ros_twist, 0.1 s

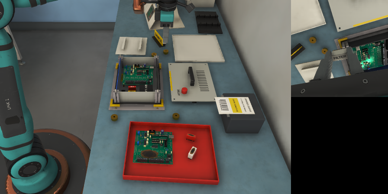R 563 405 143, 0 0 -100, 5 -100 0, 30. Camera 582 -466 671, -8 70 -70, 99 11 0

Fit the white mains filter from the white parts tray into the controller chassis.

twist: {linear: {x: -0.160, y: -0.227, z: 0.002}, angular: {x: 0.00, y: 0.00, z: 0.04}}
gripper: {position: 0.021}
